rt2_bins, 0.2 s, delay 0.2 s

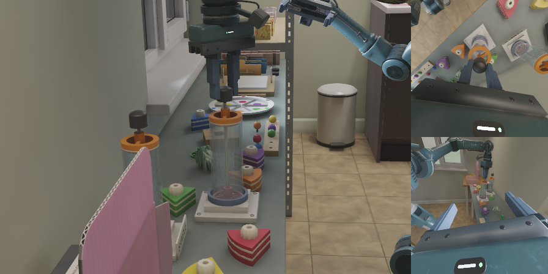R 468 -146 305, -7 99 -7, 95 9 30, 110. L 482 397 236, -1 -1 -100, 55 83 -1, 29. Camera 115 1322 483, 38 -87 -32, -92 -39 -4

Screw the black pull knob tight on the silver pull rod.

0 128 128 128 128 128 128 0 127 128 128 127 127 43 205
